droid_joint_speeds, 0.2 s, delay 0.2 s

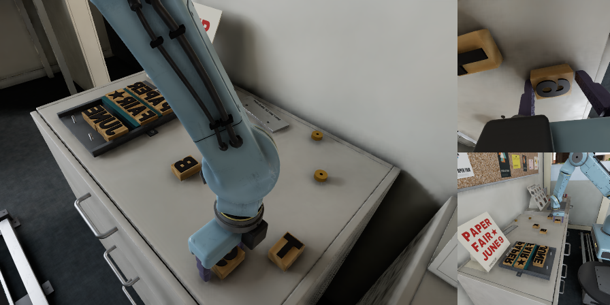R joints -2 41 -22 119 26 30 37, 485 -114 15, 0 0 -100, -100 1 0, 61. Torso joints 410. Base. Camera 305 -266 434, 53 52 -67, 71 -70 2

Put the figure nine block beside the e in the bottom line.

[0.00, 0.00, 0.00, 0.00, 0.00, 0.00, 0.00, 0.43, 0.000, 0.000, 0.000, 0.00]
